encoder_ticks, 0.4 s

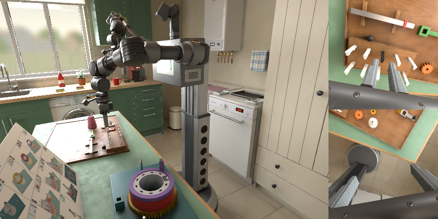R joints -38 146 61 137 -61 31 160, 372 -228 346, 0 0 -100, 50 -87 0, 110. L joints 95 10 -111 83 -71 8 -27, 559 100 119, 0 0 -100, -17 -98 0, 21. Torso joints 845. Base. Camera 743 1053 482, -47 -83 -31, -86 50 -4
1620,3709,2743,3603,1354,2401,3864,110,3134,2157,789,2988,1237,2137,1745,21,845,0,0,2048

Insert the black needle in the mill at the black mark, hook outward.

1619,3709,2742,3602,1354,2401,3863,110,3114,2159,783,2981,1251,2122,1740,21,845,0,0,2048
